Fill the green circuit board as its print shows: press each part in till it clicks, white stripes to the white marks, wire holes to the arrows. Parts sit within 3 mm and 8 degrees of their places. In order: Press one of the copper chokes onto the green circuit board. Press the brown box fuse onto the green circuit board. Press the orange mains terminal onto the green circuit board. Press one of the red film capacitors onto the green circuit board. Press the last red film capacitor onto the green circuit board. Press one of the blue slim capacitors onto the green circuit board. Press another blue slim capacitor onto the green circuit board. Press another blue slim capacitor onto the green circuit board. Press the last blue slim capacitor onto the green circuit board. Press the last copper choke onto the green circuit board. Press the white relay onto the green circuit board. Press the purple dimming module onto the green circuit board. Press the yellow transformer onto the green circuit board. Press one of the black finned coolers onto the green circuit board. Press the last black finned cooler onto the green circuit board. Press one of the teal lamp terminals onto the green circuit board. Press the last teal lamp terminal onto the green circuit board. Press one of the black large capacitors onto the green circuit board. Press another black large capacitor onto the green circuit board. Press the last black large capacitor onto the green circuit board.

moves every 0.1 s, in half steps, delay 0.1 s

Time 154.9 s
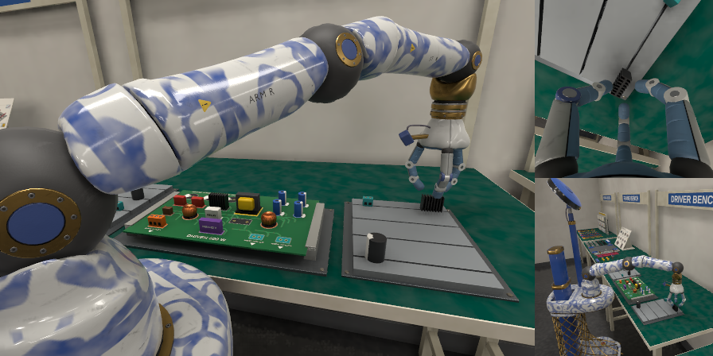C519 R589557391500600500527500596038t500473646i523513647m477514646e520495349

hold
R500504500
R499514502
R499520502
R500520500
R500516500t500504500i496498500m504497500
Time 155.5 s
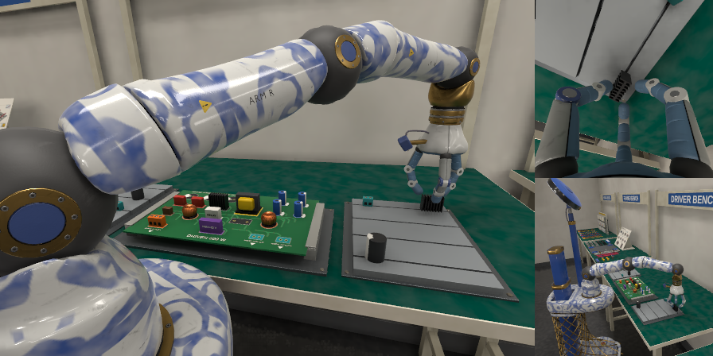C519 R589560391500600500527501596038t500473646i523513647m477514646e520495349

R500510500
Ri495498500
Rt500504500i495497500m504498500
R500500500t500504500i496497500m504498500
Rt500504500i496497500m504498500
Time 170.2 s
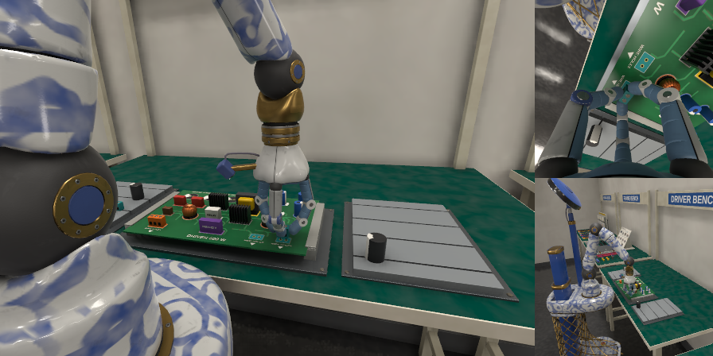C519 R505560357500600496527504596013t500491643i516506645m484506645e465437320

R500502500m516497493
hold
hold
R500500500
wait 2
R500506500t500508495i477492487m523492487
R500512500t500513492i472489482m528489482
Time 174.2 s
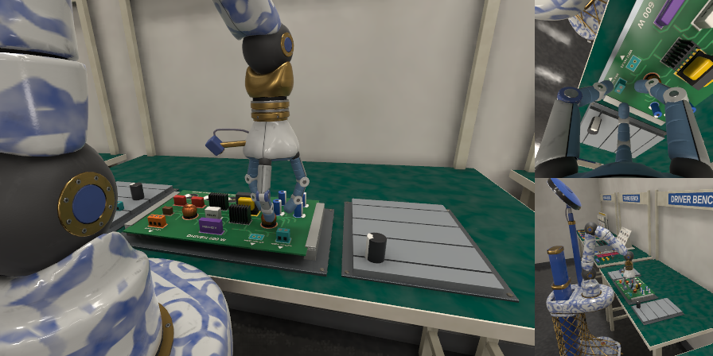C519 R500549360500600496527503596037t500474646i523513647m477513647e462435312

R388496566
R384500566
R382502565
R381502560503500502500
R380502557
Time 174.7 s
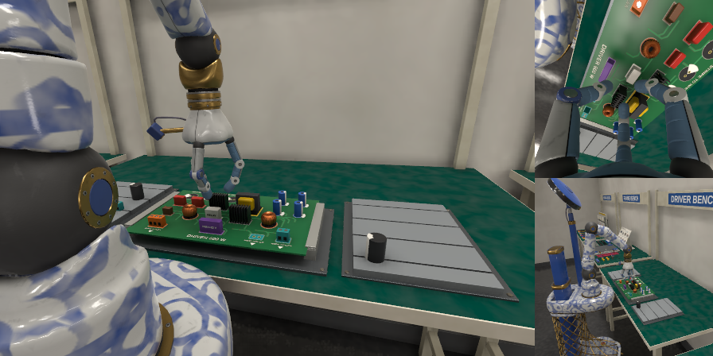C519 R467547380501600497527503596037t500473646i523513647m477513647e456436318

R378500553
R375502549
R374506544503498502500e459516541
R373510541
R374520537
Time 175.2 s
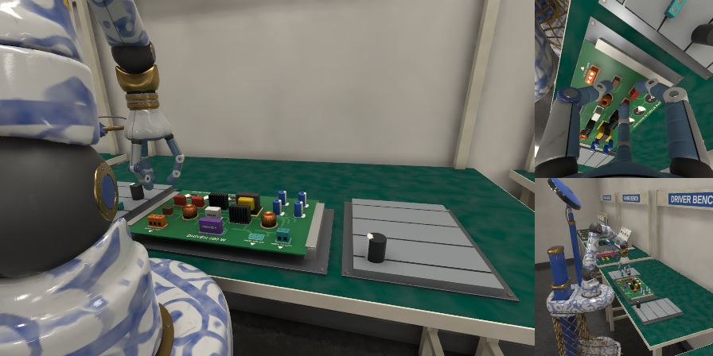C519 R436547393501600498526501596037t500473646i523513647m477513647e448439327

R383534533502500504500
R410542526
R441544516
R473536507
R492524502502500501500
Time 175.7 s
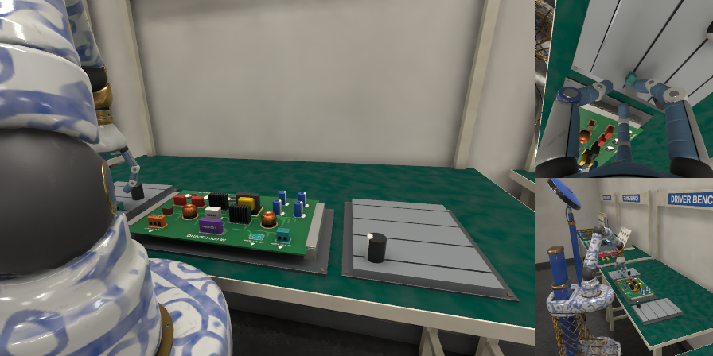C519 R409556400501600499526501597037t500473646i523513647m477513647e437447340

R500514500
R502508501
hold
hold
hold
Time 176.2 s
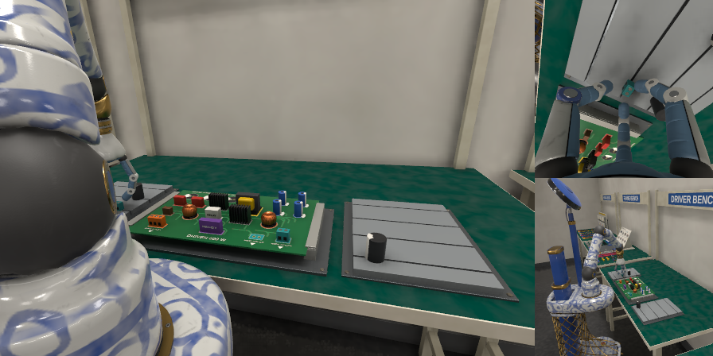C519 R408560401500600500526500597037t500473646i523513647m477513647e435448342

R500508500
R499516502
R499518502
R502518501t500502500i497499500m503498500
R502514501t500508500i492496500m507496500
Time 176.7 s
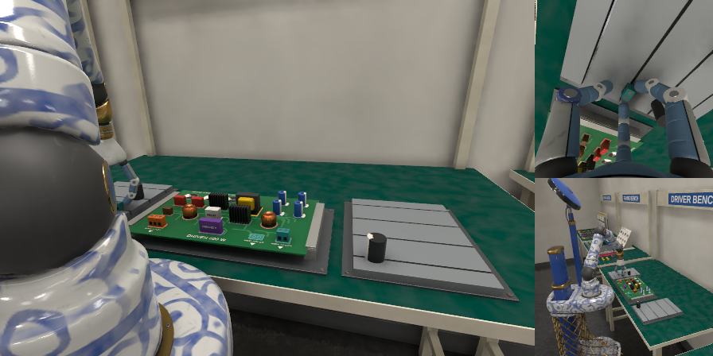C519 R408563401500600500526500597037t500473646i523513647m477513647e435449343

R500506500t500505500i497499500m503498500
Rt500504499i494497498m506496498
Rt500507497i490494495m510494495
R500500500t500508497i488493495m512493495
hold
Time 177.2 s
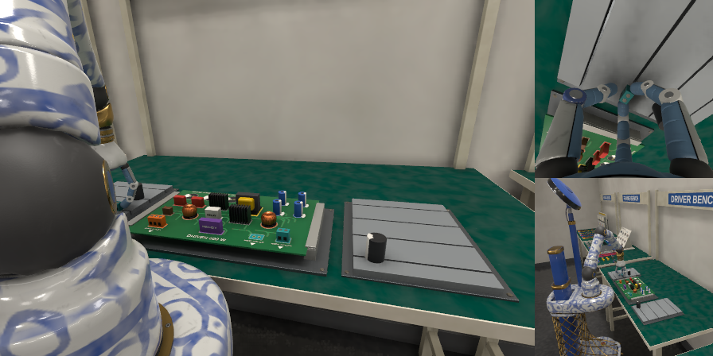C519 R408565401500600500526500597021t500483645i517508646m483508646e434450344

R502500501
Rm510497496
hold
hold
R500486500t500502499i487496494m513496494
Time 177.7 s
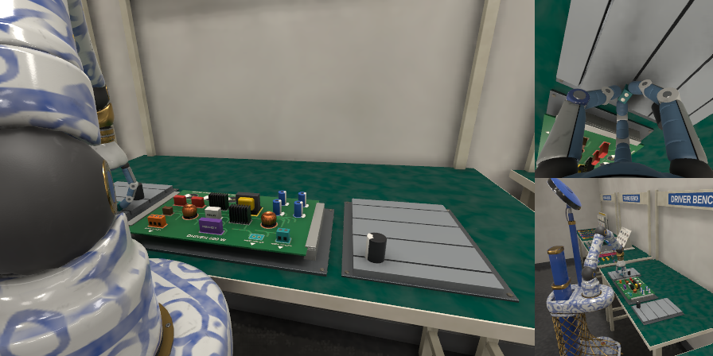C519 R408565401500600500526500597016t500487643i517506646m484506646e434450344

R504470498t500503498i486495493m513496493
R517452491
R537440485
R571434470t500502499i486497493m513497494
R600438457
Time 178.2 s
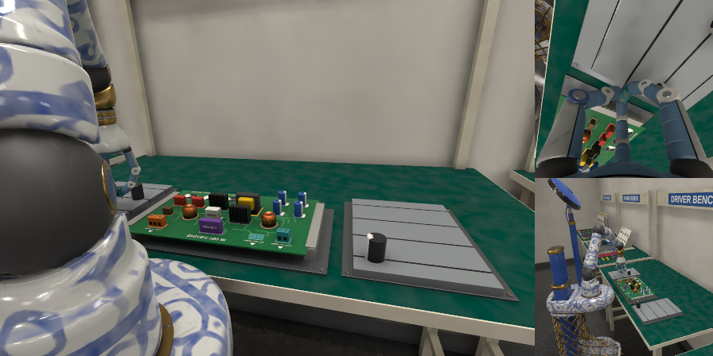C519 R414553399500600500526500597015t500488643i517505645m484505645e439445338

R615456452
R618476449i486497494
R621490446
R622496444
R620500443
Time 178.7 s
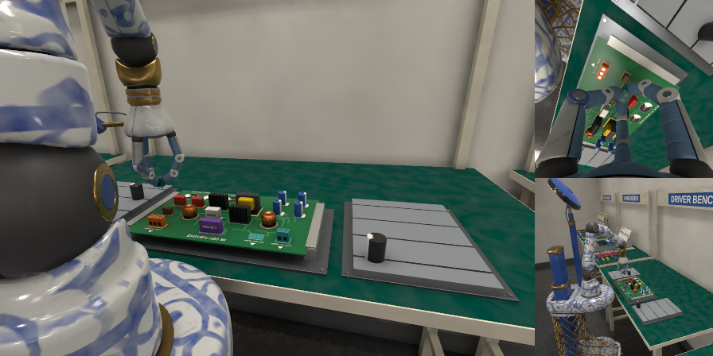C519 R446545385499600501526500597015t500488643i517505645m484505645e452436319

R620502443
R619506440
R617512439
R615524440
R605536444
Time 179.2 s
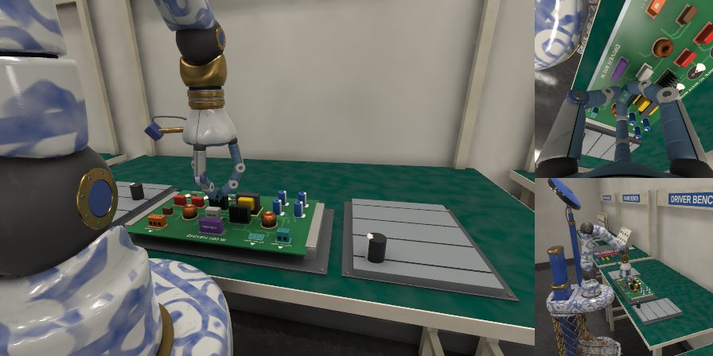C519 R478547368499600501526500597015t500488643i517505645m484505645e458435307

R578544458
R550544474
R526534488i485498493
R509524496
R501514498
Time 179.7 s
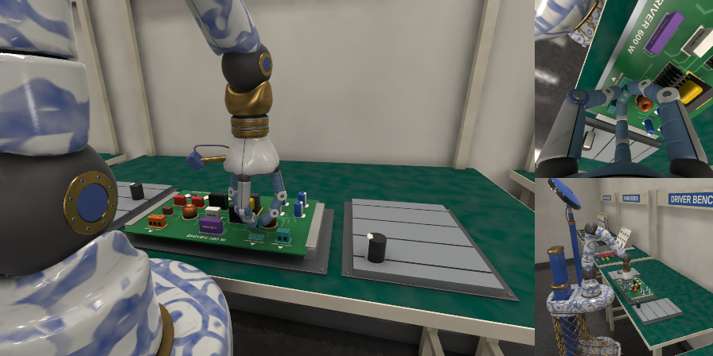C519 R493557360499600500526500597015t500488643i516505645m484505645e461436313

R500506500m514498494
R500502500i486497494
hold
hold
R501500503496500502500
R501500503491500504500
